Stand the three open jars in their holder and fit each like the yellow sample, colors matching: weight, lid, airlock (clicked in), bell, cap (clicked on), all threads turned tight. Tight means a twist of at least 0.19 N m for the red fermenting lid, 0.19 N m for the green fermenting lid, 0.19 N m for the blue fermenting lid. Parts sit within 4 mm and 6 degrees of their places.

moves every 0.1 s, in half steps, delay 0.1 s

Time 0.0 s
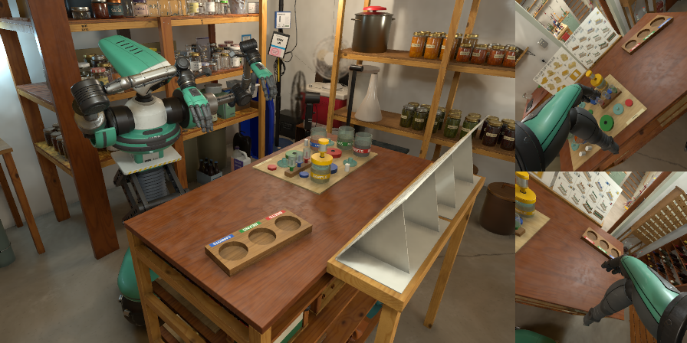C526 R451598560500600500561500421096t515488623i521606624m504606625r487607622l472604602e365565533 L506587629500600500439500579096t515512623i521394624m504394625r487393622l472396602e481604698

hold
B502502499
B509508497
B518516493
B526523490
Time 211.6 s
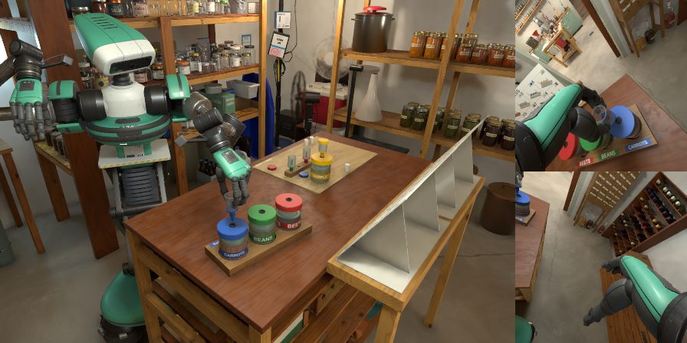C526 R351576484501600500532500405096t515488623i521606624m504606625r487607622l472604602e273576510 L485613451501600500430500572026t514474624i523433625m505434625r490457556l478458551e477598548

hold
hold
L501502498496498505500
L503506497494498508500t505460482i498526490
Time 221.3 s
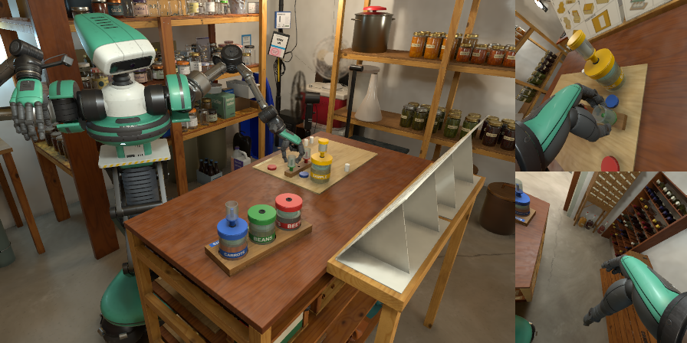C526 R352576484501600500532500405096t515488623i521606624m504606625r487607622l472604602e273576510 L540645584500600500400500500030t515477625i524431625m506432625r490460566l478461559e474552645

Lt503472492i498513497m500509496r500500497l501499498
Lt503470490i498514497m500510495
Lt503471490i498515496m500512495r500500497l501499497
Lt503470489i498517495m499514494r500500497
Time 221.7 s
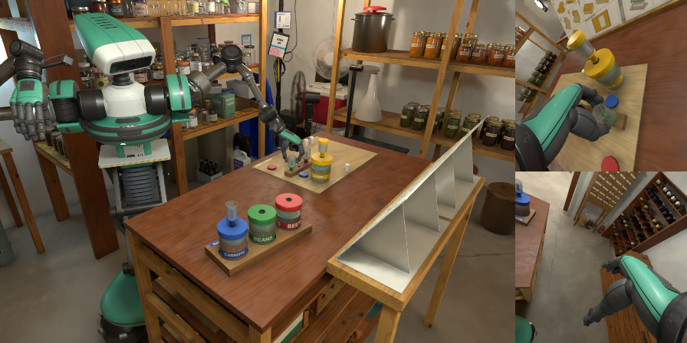C526 R352576484501600500532500405096t515488623i521606624m504606625r487607622l472604602e273576510 L540645584500600500400500500027t515474624i524431625m506433625r490460564l479460558e474552645

Lr500500497l500500498
Lt503469488i498518495m500515494r500500497l500500498
Lt503468488r500500497l500500498
L500496500t503467486i497519494m500515493l500499498
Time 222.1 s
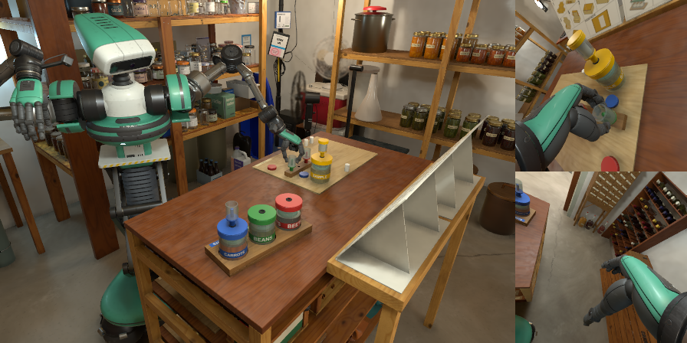C526 R352576484501600500532500405096t515488623i521606624m504606625r487607622l472604602e273576510 L540645584500600500400500500026t515473624i525431625m506434625r490460560l479460554e474552645

L500480500t504466486m499516493r500499497l500499498
L498464499l500499498
L496450489t505465485i497520493m499517492
L493446477500502500500t506464484r499499499l500499499
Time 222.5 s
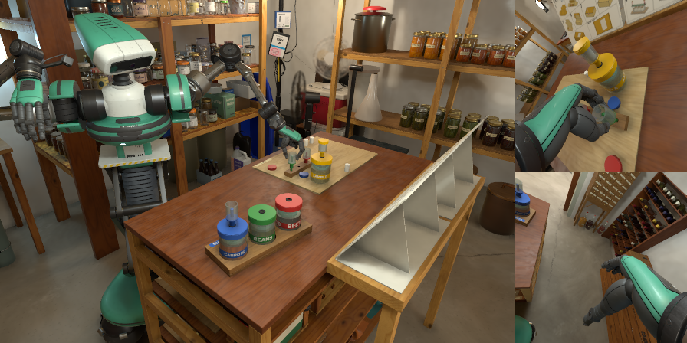C526 R352576484501600500532500405096t515488623i521606624m504606625r487607622l472604602e273576510 L540640584500600500400500500026t514473624i524431625m506433625r490459557l478459552e473550646

L484454446500506500500i497521493m500518492
L476464419500508500500t506463483r499499499
L473472403499508502500t506462483r500498499
L473476400499508502500t506460481i497523492m499519491
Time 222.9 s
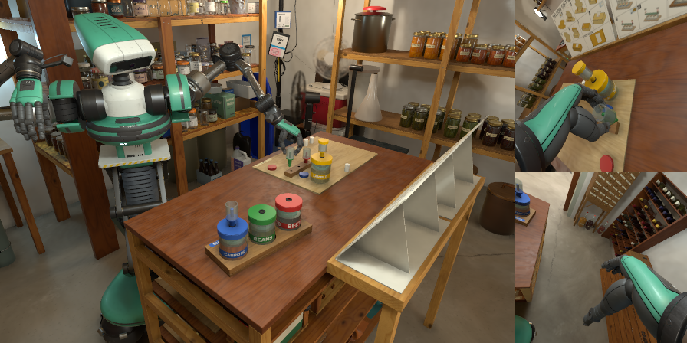C526 R351576484501600500532500405096t515488623i521606624m504606625r487607622l472604602e273576510 L536630571500600500400500505026t515473624i524431625m507434625r490458556l478458551e474549644

L473476400500510500500
L471476402500510500500
L471476402500508500500
L473476400500508500500
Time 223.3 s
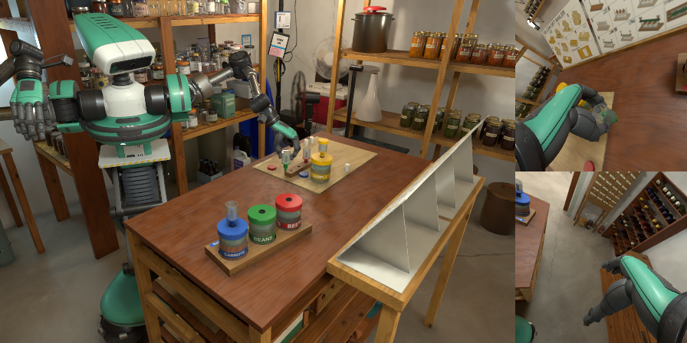C526 R352576484501600500532500405096t515488623i521606624m504606625r487607622l472604602e273576510 L530624549500600500401500511025t515473624i524431625m506434625r490457556l478458551e485556635

L472476398498510499500
L473474400498510499500
L474474402498510499500
L474476402498508499500e519646381
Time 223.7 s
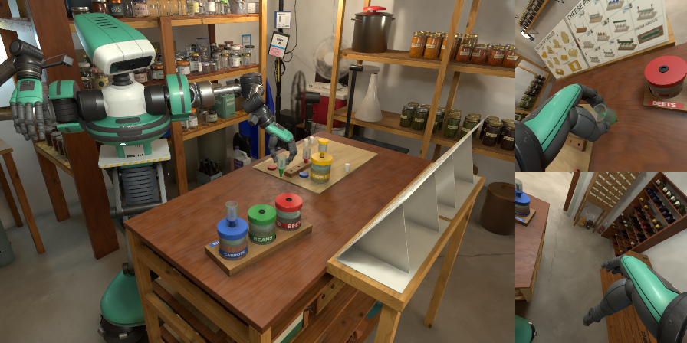C526 R352576484501600500532500405096t515488623i521606624m504606625r487607622l472604602e273576510 L525620529500600500402500517025t515473624i524431625m506434625r490457556l478458551e497575619

L474476402498508499500
L469472398498510499500
L469476398500510500500
L469476398498508499500
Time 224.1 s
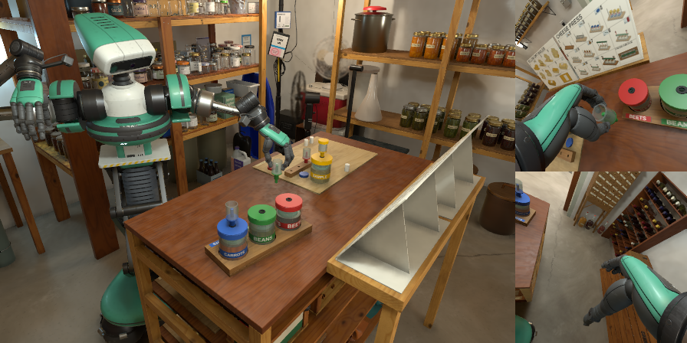C526 R352576484501600500532500405096t515488623i521606624m504606625r487607622l472604602e273576510 L518614505499600500403499525025t515473624i524431625m506434625r490457556l478458551e498600593

L469478398498508499500
L471482399498510499500
L473496403498510499500
L474510412498508499500
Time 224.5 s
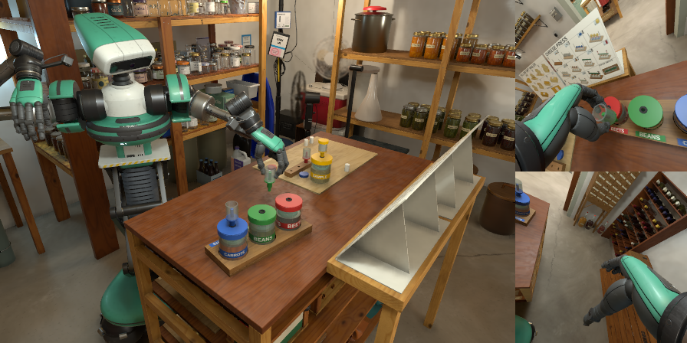C526 R352576484501600500532500405096t515488623i521606624m504606625r487607622l472604602e273576510 L512609485499600501405499530025t515473624i524431625m506434625r490457556l478458551e491601569

L482520434498506499500
L490522458
L497514482
hold
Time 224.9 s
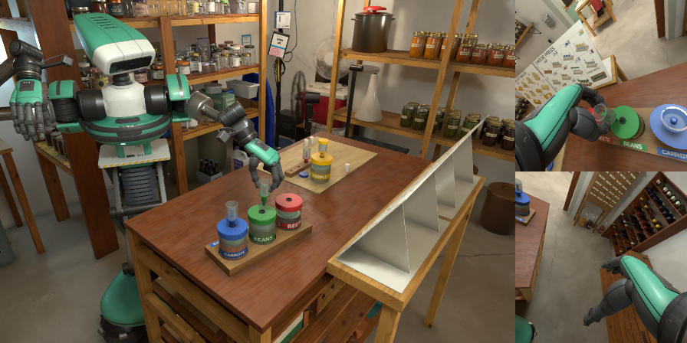C526 R351576484501600500532500405096t515488623i521606624m504606625r487607622l472604602e273576510 L508613470500600501406500535025t515473624i524431625m506434625r490457556l478458551e484600557

hold
hold
L500502500
L497504500497502500500
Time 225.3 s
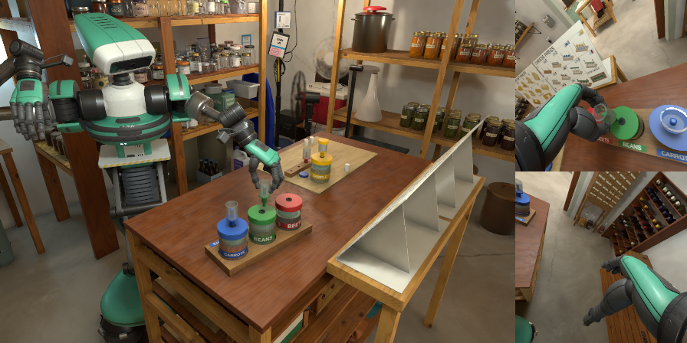C526 R352576484501600500532500405096t515488623i521606624m504606625r487607622l472604602e273576510 L508613470500600500406500535025t515473624i524431625m506434625r490457556l478458551e484600557

L494506501496502499500
L493506499496500499500
L493508499496498499500
L496508499
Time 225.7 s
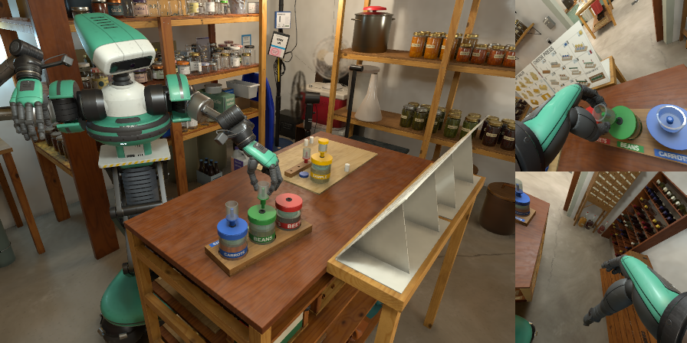C526 R352576484501600500532500405096t515488623i521606624m504606625r487607622l472604602e273576510 L507615469501600497406502535025t515473624i524431625m506434625r490457556l478458551e485602558

L498510499
L500512500
L500512500
L500510500
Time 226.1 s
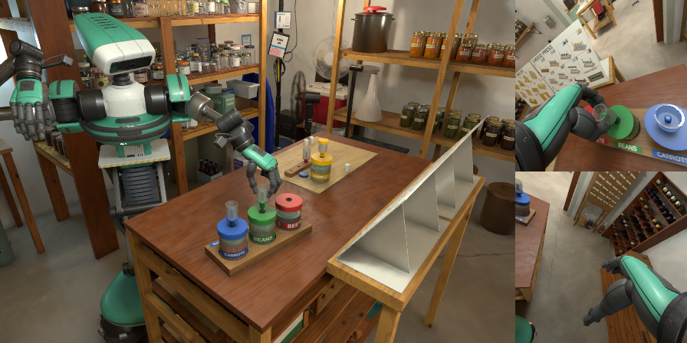C526 R351576484501600500532500405096t515488623i521606624m504606625r487607622l472604602e273576510 L506617469501600497406502535025t515473624i524431625m506434625r490457556l478458551e485603559

L499510502
L499510502e505500509
L500510500
L500510500
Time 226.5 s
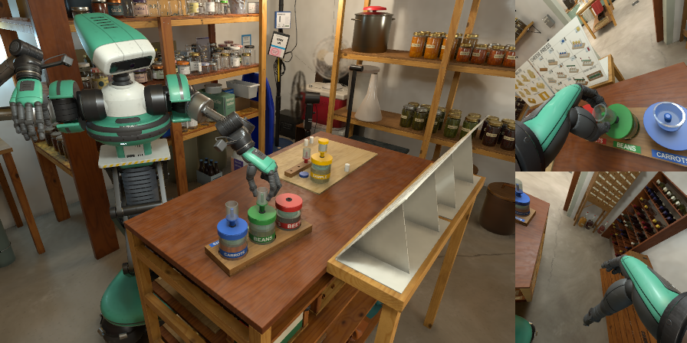C526 R351576484501600500532500405096t515488623i521606624m504606625r487607622l472604602e273576510 L506620469501600497406502535025t515473624i524431625m506434625r490457556l478458551e485604560

L502510501
L502512501
L500518500
L500522500
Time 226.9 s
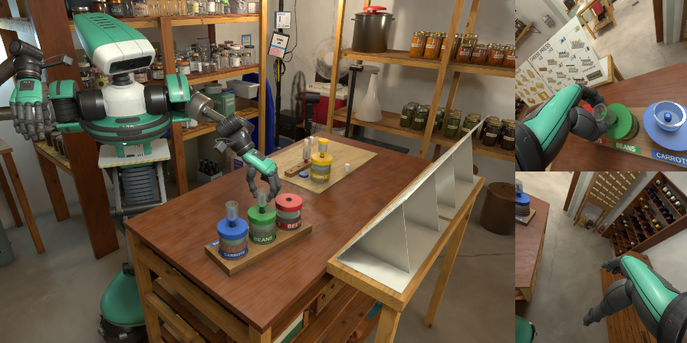C526 R351576484501600500532500405096t515488623i521606624m504606625r487607622l472604602e273576510 L506620469501600496406503535025t515473624i524431625m506434625r490457556l478458551e485604560

L502526501
L502530501
L501534498i497522493
L501536498
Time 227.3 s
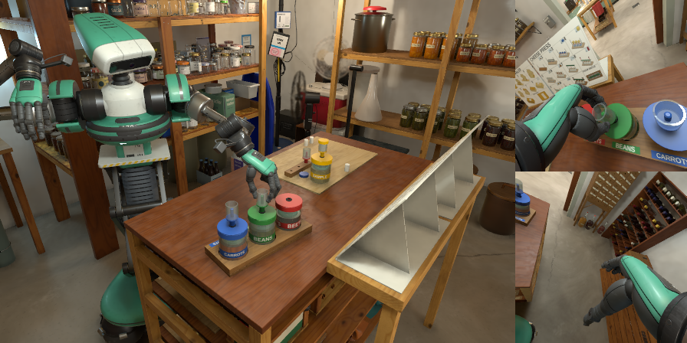C526 R351576485501600500532500405096t515488623i521606624m504606625r487607622l472604602e273576510 L506621469502600495406504535025t515472624i524431625m506434624r490457556l478458551e485605561

L500542500
L502546501
L505504497502500501500
L504496495
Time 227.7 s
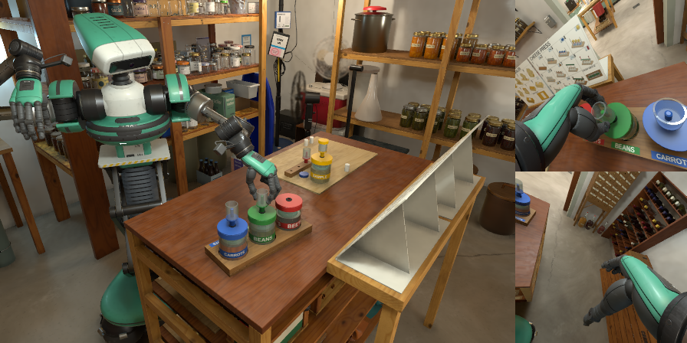C526 R351576485501600500532500405096t515488623i521606624m504606625r487607622l472604602e273576510 L506622470502600495406504534024t515472623i526430625m506434624r490457556l478458551e485605561

L503500497502500501500
hold
hold
hold
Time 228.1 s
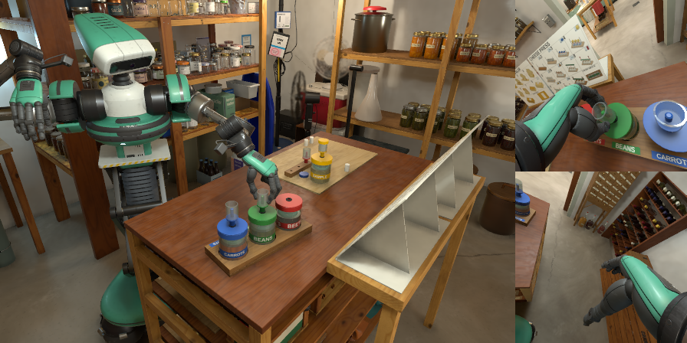C526 R351576484501600500532500405096t515488623i521606624m504606625r487607622l472604602e273576510 L506622469502600496406503534024t515472624i526430626m506435624r490457556l478458551e485605561

L497494500502502501500
L496490502
L497488500
hold
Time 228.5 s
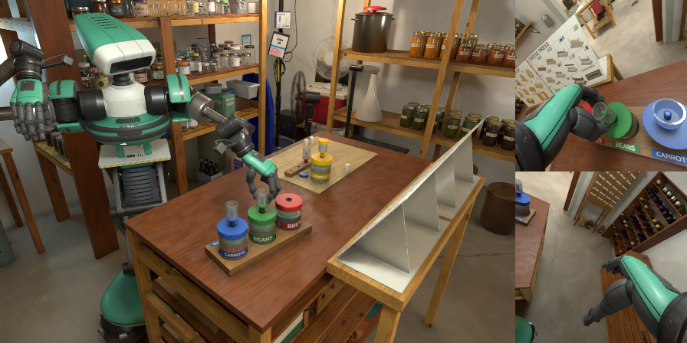C526 R352576484501600500532500405096t515488623i521606624m504606625r487607622l472604602e273576510 L506621469501600497406502535024t515472624i526430626m506434624r490457556l478458551e485605561

hold
L497492503
R499500502
hold
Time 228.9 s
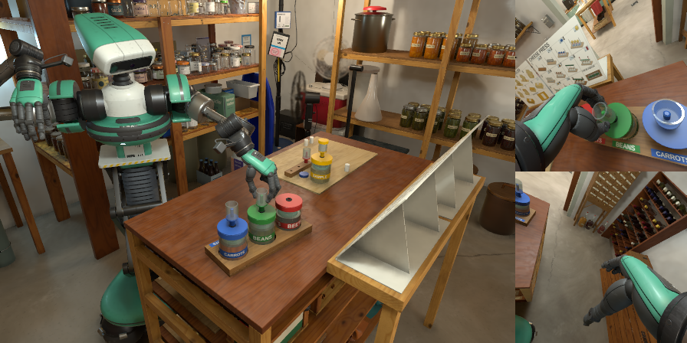C526 R352576484501600500532500405096t515488623i521606624m504606625r487607622l472604602e273576510 L506621469501600496406502535024t515472624i526430626m506434624r490457556l478458551e485605561

L499492502
L499490502
L499488502
hold
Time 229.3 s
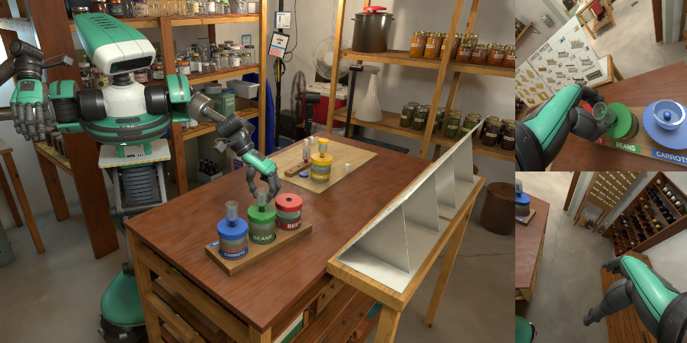C526 R352576484501600500532500405096t515488623i521606624m504606625r487607622l472604602e273576510 L506620469501600496406502535024t515472624i526430626m506434624r490457556l478458551e485604560

hold
hold
L498494499
L500494497
L500494497
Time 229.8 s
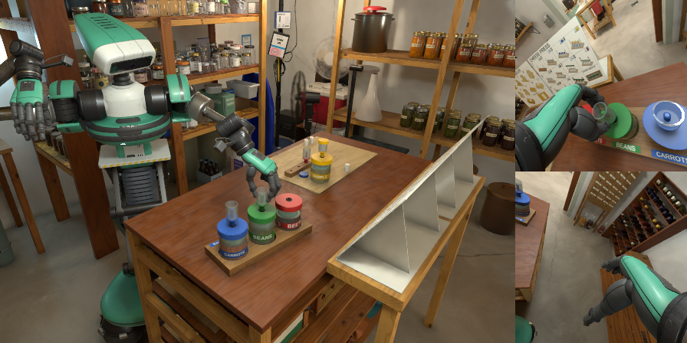C526 R352576484501600500532500405096t515488623i521606624m504606625r487607622l472604602e273576510 L506620469501600496406502535024t515472624i526430626m506434624r490457556l478458551e485604560

L500494497
L498496499
L497498500
L497500500
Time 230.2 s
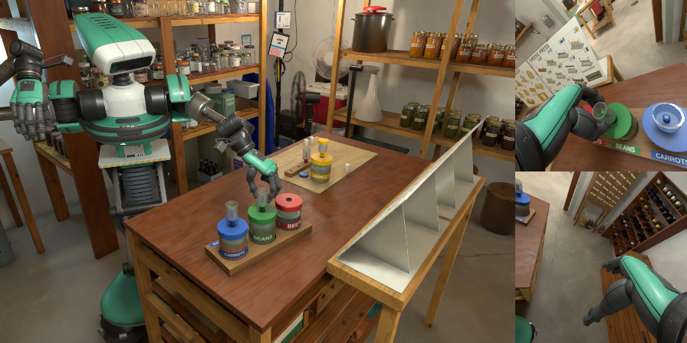C526 R352576484501600500532500405096t515488623i521606624m504606625r487607622l472604602e273576510 L506620468501600497406502535024t515472624i526430626m506434624r490457556l478458551e485604559

L499502502
L497500503
L498494506
hold
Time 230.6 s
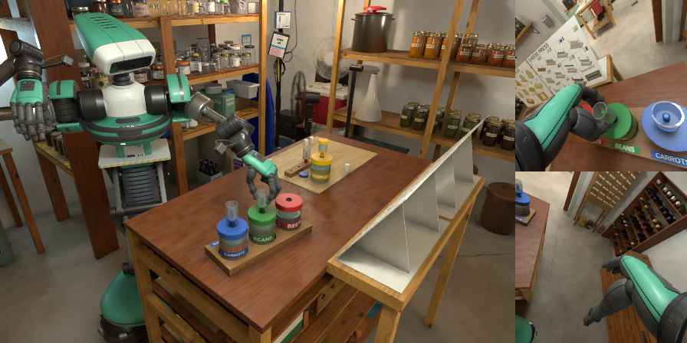C526 R352576484501600500532500405096t515488623i521606624m504606625r487607622l472604602e273576510 L506621469501600496406502535024t515472624i526430626m506434624r490457556l478458551e485605560

hold
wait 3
L497492500
hold
hold
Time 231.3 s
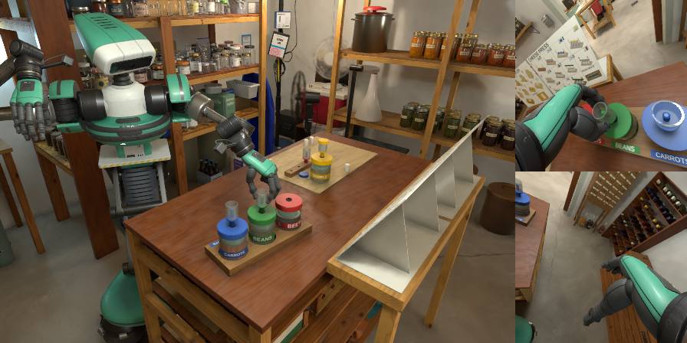C526 R352576484501600500532500405096t515488623i521606624m504606625r487607622l472604602e273576510 L506621469501600496406502535024t515472624i526430626m506434624r490457556l478458551e485605560

hold
L499500502t503479493i497512497m500510496
L499504502t501500500i500501500m500501500
Lt500501500i500499500m500499500
Lt500501500i500498500m500498500
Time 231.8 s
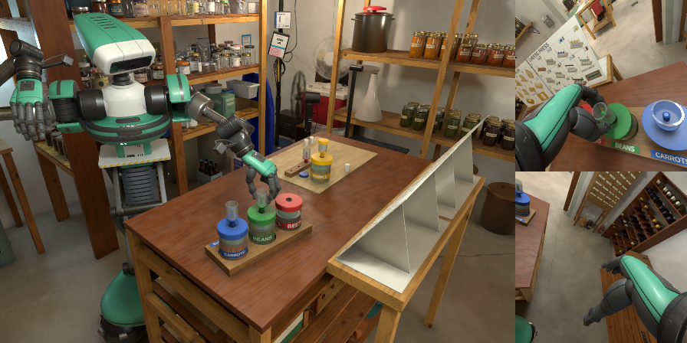C526 R352576484501600500532500405096t515488623i521606624m504606625r487607622l472604602e273576510 L506621469501600496406502535027t514474624i526430626m506434624r490457556l478458551e485605560

Lt500500499i500497500m500497500
Lt501501500i500497500m500497500
Lt501509500i500493500m500490501r500502503l501502502
L500496500t501511500i499494499m500488500r500501503l500501503
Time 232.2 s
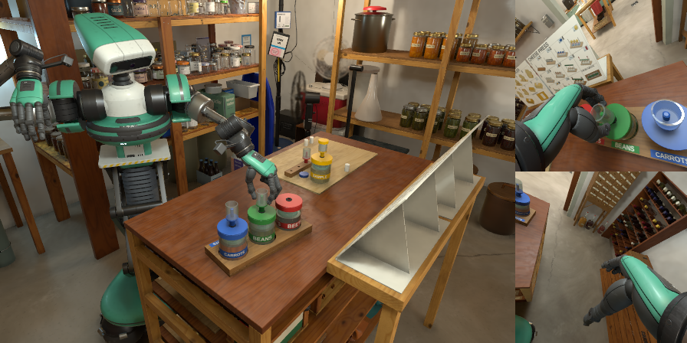C526 R352576484501600500532500405096t515488623i521606624m504606625r487607622l472604602e273576510 L506622469501600496406502535033t514476624i526426626m506430625r490457556l478458551e485605560

L500480500502500501500t501509500i498497499m500492500r500502506l501502505
L500460503503500500500t500502500i499500500m500499500r500501504l500501504
L504448511503498500500
L510442523504496501500t500500501i500499500m500500501r500500502l500500502
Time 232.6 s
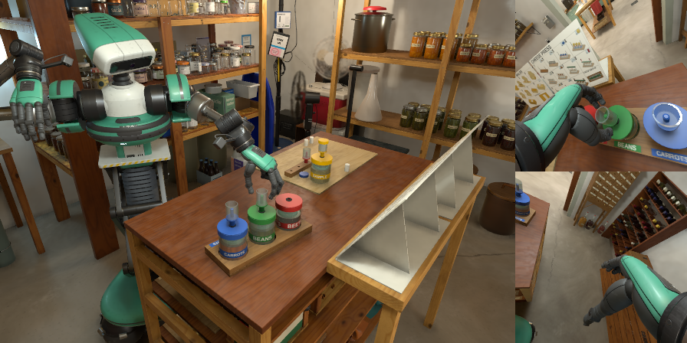C526 R352576484501600500532500405096t515488623i521606624m504606625r487607622l472604602e273576510 L506616469501600497406502535049t515485624i524422625m506421625r490459562l478460556e485603559

L521456553504494501500r500500502
L533474581503490500500t500501500r500500502l500500502
L539492598502486501500r500500502e541502577
L541500605502486501500l501500501
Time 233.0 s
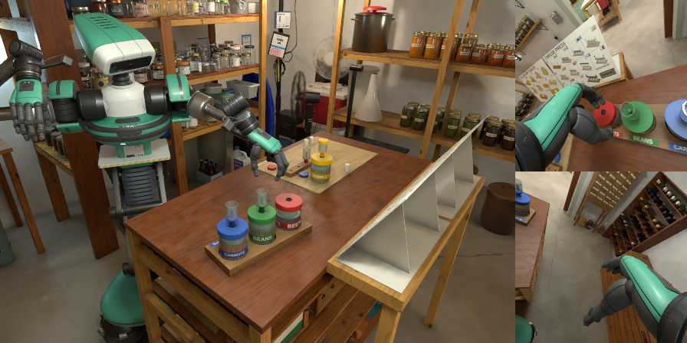C526 R351576484501600500532500405096t515488623i521606624m504606625r487607622l472604602e273576510 L511608482501600499404501530050t515486624i524421625m506421626r490459564l478460558e489600564

L541504605502486501500r500500502
L539506604502486501500r500501501l501500501
L541506602500486500500
L541506602500486500500
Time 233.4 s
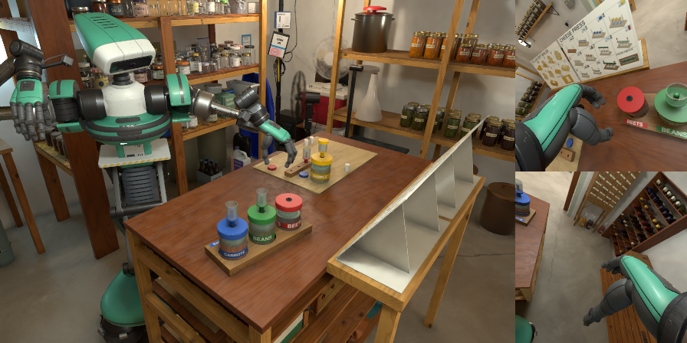C526 R352576484501600500532500405096t515488623i521606624m504606625r487607622l472604602e273576510 L520609505500600499402500519050t515486624i524421625m506421626r490460566l479461559e496600584

L539506604502488501500
L538506603503488500500
L534504595503488500500e489364622
L532502588502488501500e469354601
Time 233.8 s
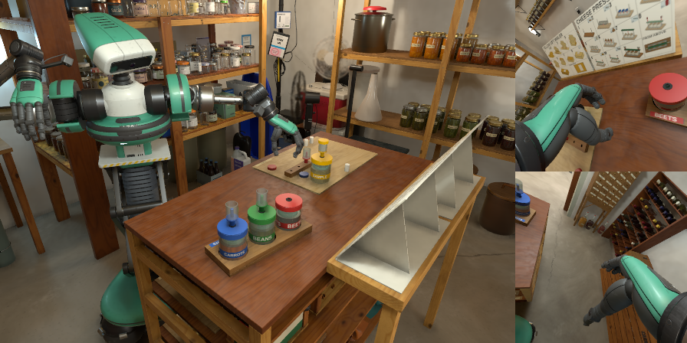C526 R352576484501600500532500405096t515488623i521606624m504606625r487607622l472604602e273576510 L528611527501600500400501510050t515486624i524421625m506421626r490460566l479461560e499589610

L535502593502486501500e455382587
L539504601500486500500e447408575
L541504605500486500500e445434568
L541504605500486500500
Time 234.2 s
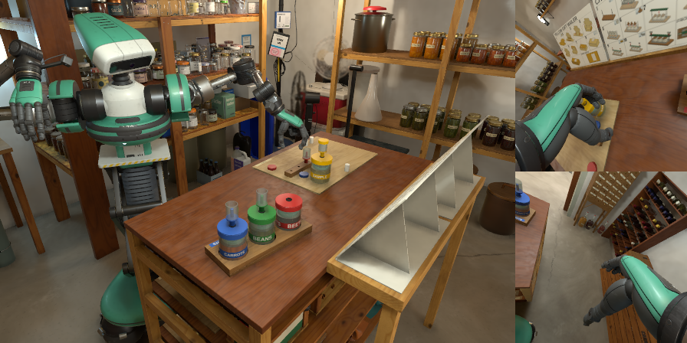C526 R351576484501600500532500405096t515488623i521606624m504606625r487607622l472604602e273576510 L536612548501600500400501500050t515486624i524421625m506421626r490460566l479461560e490562629

L541504602502486501500
L542504601502486501500
L540512600500488500500
L539520598501488498500
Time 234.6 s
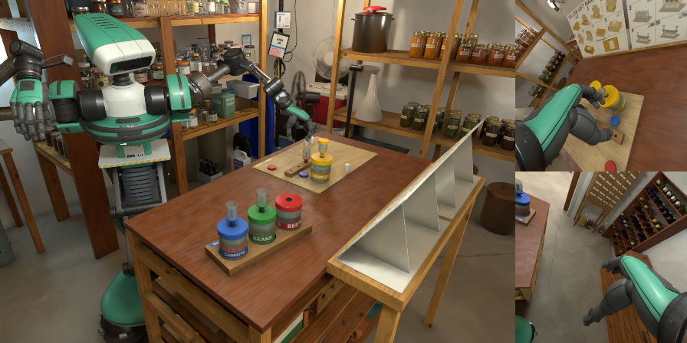C526 R352576484501600500532500405096t515488623i521606624m504606625r487607622l472604602e273576510 L545614571500600499401500489050t515486624i524421625m506421626r490460566l479461560e479554641

L537534594501488498500
L535548587500488500500
L533556583500488500500
L533554581501488498500
